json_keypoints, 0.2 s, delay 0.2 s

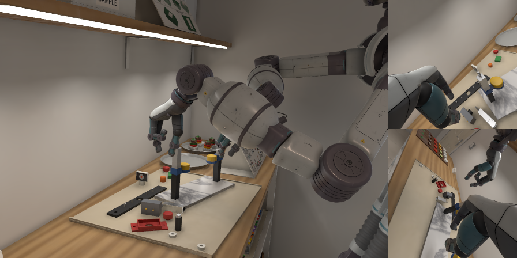R 560 198 995, 33 -21 -92, 58 81 2, 12, tips 21 34 152, 23 80 154, 9 54 93. L 707 436 1046, 0 1 -100, -95 33 0, 17, tips 22 -32 153, 23 -85 155, 8 -55 92. Base. Camera 303 1468 1327, 28 -94 -19, -95 -30 5
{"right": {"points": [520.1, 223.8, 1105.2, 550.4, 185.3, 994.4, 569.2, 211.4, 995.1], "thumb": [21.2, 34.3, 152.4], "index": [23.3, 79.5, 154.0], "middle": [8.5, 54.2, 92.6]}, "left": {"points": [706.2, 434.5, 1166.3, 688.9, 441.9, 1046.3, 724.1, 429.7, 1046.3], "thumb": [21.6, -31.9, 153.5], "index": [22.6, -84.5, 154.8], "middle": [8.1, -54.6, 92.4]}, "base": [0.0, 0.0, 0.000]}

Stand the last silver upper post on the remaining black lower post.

{"right": {"points": [549.2, 298.7, 1053.7, 599.4, 264.6, 948.8, 611.6, 297.0, 949.7], "thumb": [21.3, 33.3, 153.4], "index": [22.3, 82.5, 155.0], "middle": [8.5, 54.2, 93.6]}, "left": {"points": [705.4, 435.2, 1162.9, 688.1, 442.5, 1042.9, 723.2, 430.4, 1042.9], "thumb": [21.3, -31.2, 153.5], "index": [22.5, -85.2, 154.6], "middle": [8.0, -54.8, 92.6]}, "base": [-0.2, 0.0, 0.000]}
